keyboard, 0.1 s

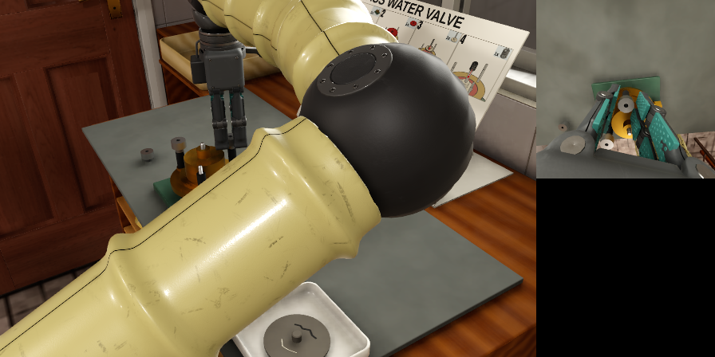R -81 400 780, 0 100 0, 12 0 -99, 30. Camera 1405, -2 53 85, 100 5 0

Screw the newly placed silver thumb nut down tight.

> q11
